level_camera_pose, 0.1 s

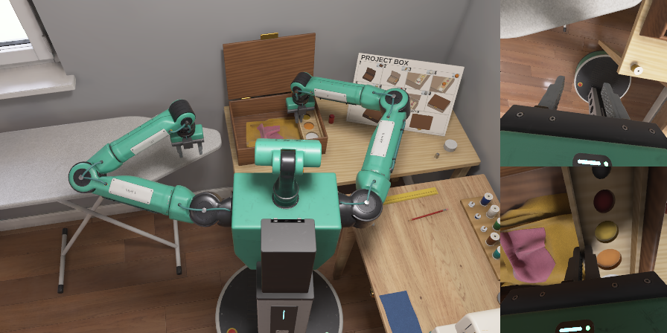R 165 1545 1335, 0 100 -1, 99 0 15, 5. L -249 1375 1042, 1 100 0, 99 -1 16, 60. Base. Camera 2430, -2 82 58, 100 3 0
R541886584500600499599500515005 L438844511501600500599499516060 B500500500

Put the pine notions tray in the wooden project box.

R541887584499600500599501515022 L438844511500600500599500516060
